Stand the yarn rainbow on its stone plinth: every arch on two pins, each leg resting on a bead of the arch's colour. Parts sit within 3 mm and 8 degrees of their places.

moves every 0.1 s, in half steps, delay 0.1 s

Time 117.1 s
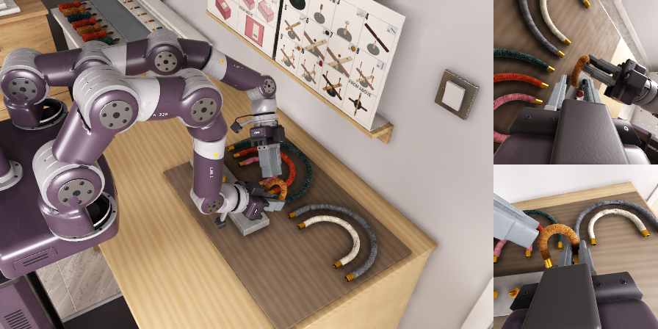C542 R525721454574553541551494414015e478621429 L522714471515577437444454431036e454637495

L501516487
hold
hold
hold
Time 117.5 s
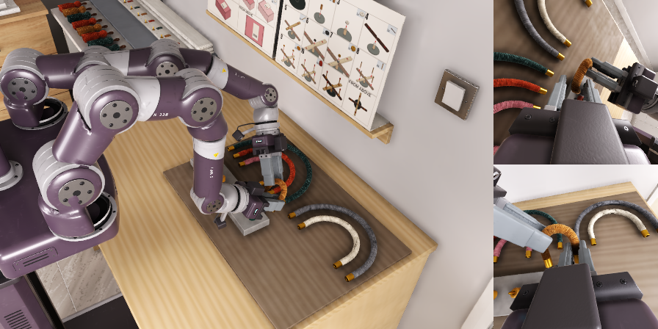C542 R525721454574553541552494414015e478621429 L523717469515577437444454431036e454640494

L497498501500500500464
hold
hold
L497498501
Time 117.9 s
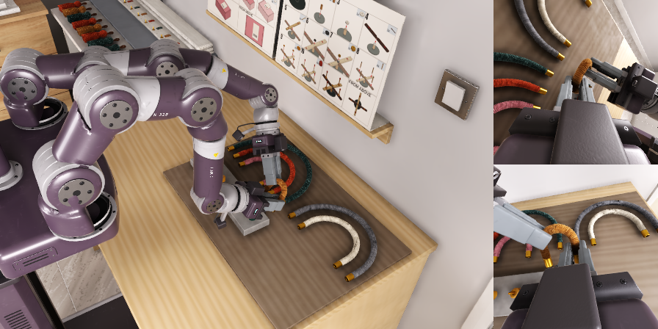C542 R525721454574553541551494414015e478621429 L523717469515577437444454431017e454640494

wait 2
R497498501503500499514
hold
R498496499500498500500
hold
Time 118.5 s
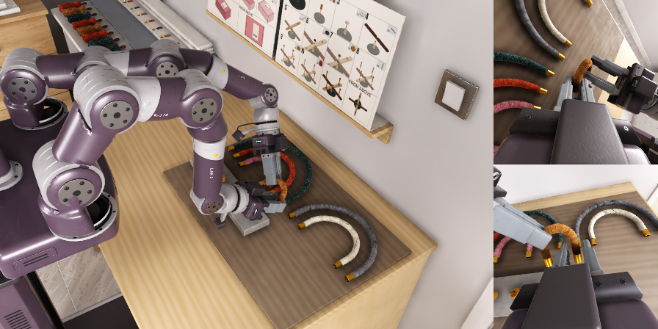C542 R525721454574553542552495415029e478622428 L523717469515577437444454431017e454640494

R492494497500500500500
R482488491
R483472482498502503504 L494496501502500497500
R496448472492506509500 L490496505504500493500
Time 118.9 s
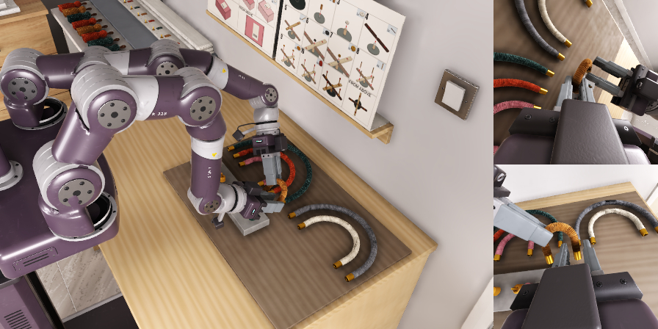C542 R522718452574554541551495414033e477618427 L523717469515577438444455431017e454639494

R515436472487506518500 L480494509506500487500
R535436482484506525500 L470492514511500479500
R543446499482504529500 L457488523516500475500
R541460521482498529500 L449484529519498474500
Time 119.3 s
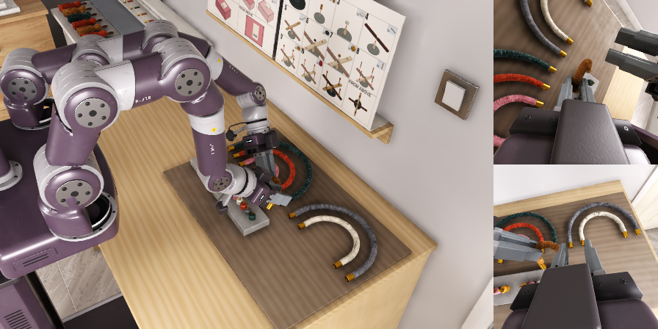C542 R529706448565570531549493413033e473599422 L517716472527579444439469427017e452623494

R532478543482490529500 L439480533520498472500
R517500560482486529500 L433476536520500472500
R505514564485486524500 L439476533518500476500
R496522556489486517500 L452482524514500481500
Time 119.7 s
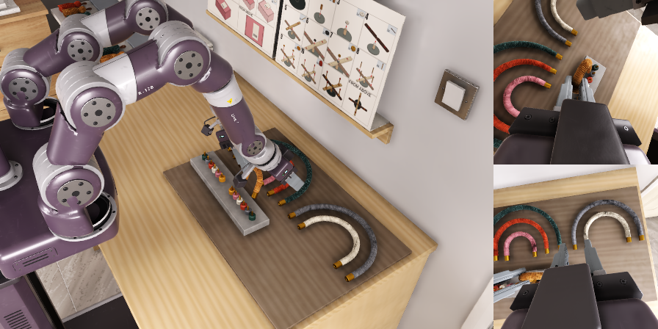C542 R534705460546585526558493419033e474597427 L504711480543579457436493423017e445606496

R493522545491488511500e516520531 L463486517510500485500e487484501
R492522542492490509500e525512539 L468486513510500485500e476484504
R491524544495490508500 L470486514510500485500
R484526544495490508500 L472486515510500485500
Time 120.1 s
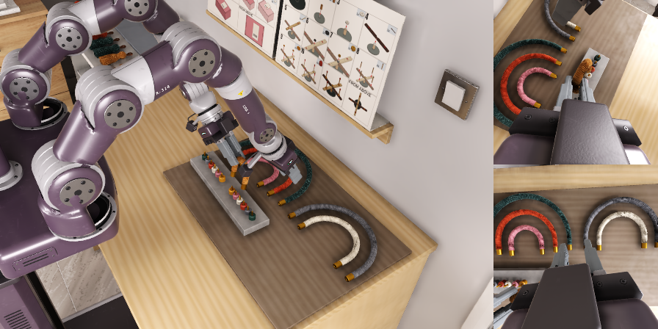C542 R533711469537590524565494424033e478601434 L497709483552577463436506423017e440600497

R484526544493490507500 L472486515510500485500
R484528544492490509500 L473488514510500485500
R481536554491486511500 L473492514511500483500
R473550566490482515500 L473498514513500482500
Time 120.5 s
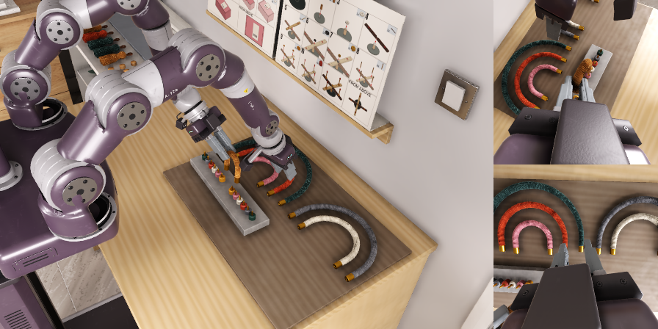C542 R529718479528594521572494431033e479609441 L491707487561573469438519424017e436598498

R469556573492482516500 L478508512510498487500
R469554573492482516500 L490518505
R474544557494486513500 L497516501501500498500
R479532537497490508500 L499506497
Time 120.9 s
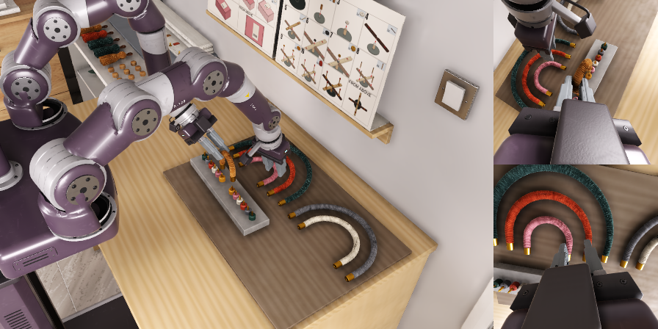C542 R524730494514597517580498441033e479624451 L488710488565571472440526425017e437601499

R487516520498494503500
hold
hold
hold
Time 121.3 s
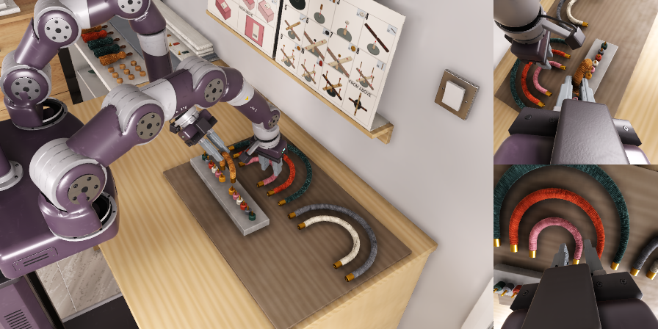C542 R522732497512598516582499443033e478628452 L488710488565571472439526425017e437601499

hold
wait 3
L499498497
hold
hold
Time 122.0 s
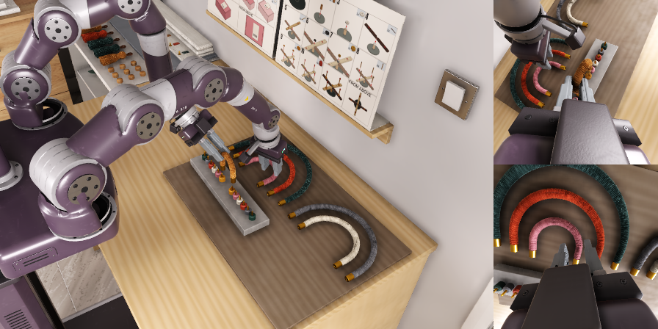C542 R522732497512598516582499443033e478628452 L488710488565571472439526425017e437601499

R498500499500502500500
R497500498499506502500 L497504501
R498498496498510503500 L496512500
R496498495493516507500 L494516499
R494500491491524511500 L494516499502500501500
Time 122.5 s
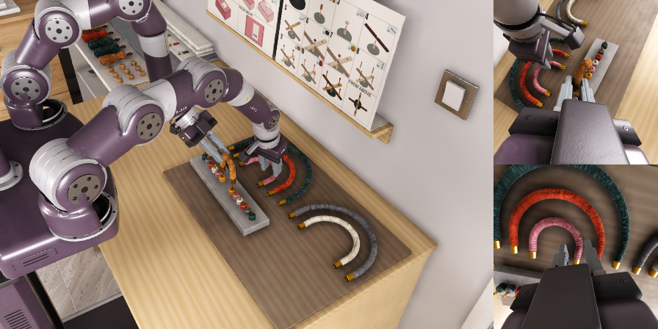C542 R522732496511598514578500438033e478629453 L488712488565571472439526425017e438603500

R490502486490530513500 L497512501
R487502483490532513500 L497510501
R487504483488530511500 L498510499
R489508484489526510500 L498510499
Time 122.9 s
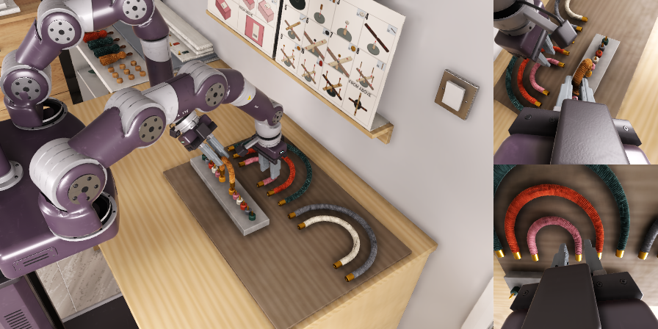C542 R520733494504600504563501422033e479632453 L487715488565571473439526425017e439605500

R490520489493516507500 L498512499
R496528495498508503500 L498512499
R498530496 L498506499
R498526496
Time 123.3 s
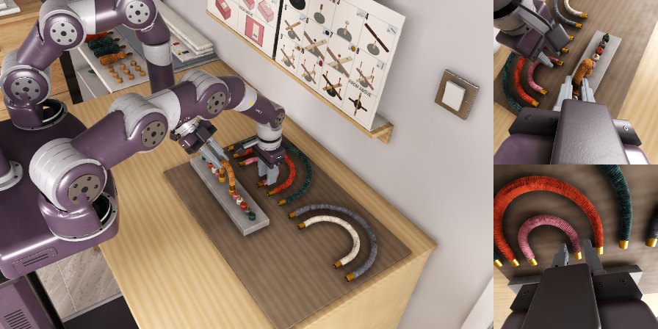C542 R519738492500600500554500416033e479638454 L487717488565571473439526425017e440608500

R498514499
hold
hold
hold
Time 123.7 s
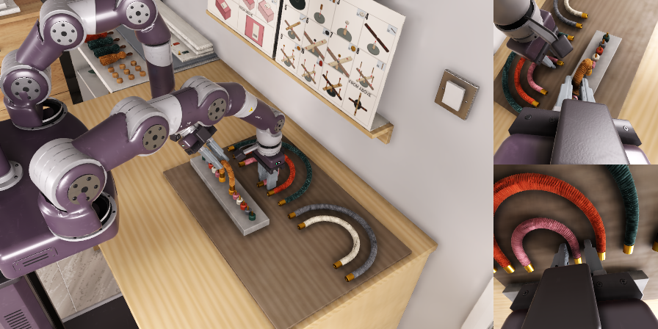C542 R519741492500600500554500416033e479640454 L487717488565571473439527425017e440608500

R498500499500500500467 L498500499500500500513
hold
hold
hold
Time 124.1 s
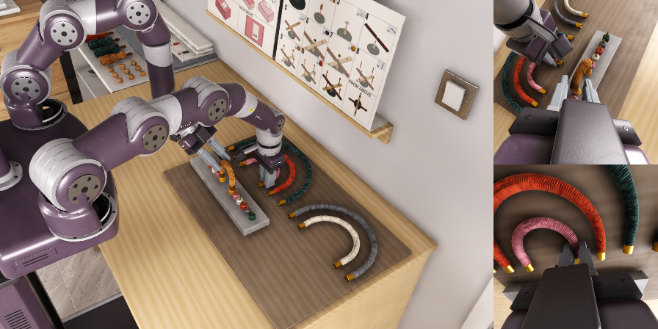C542 R519741492500600500554500416015e479641454 L487718488565571473439526425030e440608500

R498492499 L494492501
R498476499 L485482505
R498458496502500497500 L480476513497500505506
R496446491507500493500 L482476524492498516500
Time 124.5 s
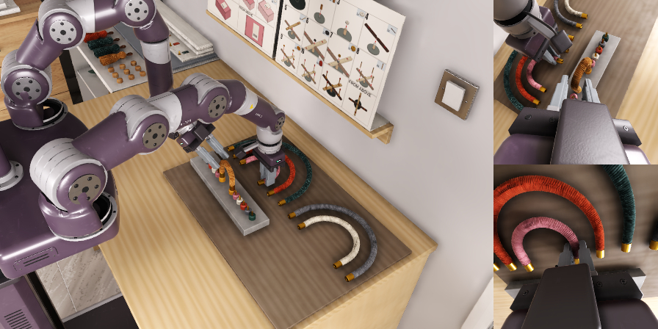C542 R519736492501600500554500416015e479635453 L485715490564572472439525425030e438605502

R497452482514498485500 L495482530489498526500
R500472474520498479500 L511490531485498531500
R498488466522500476500 L527496529483496534500
R498490458521500473500 L538498526485496535500
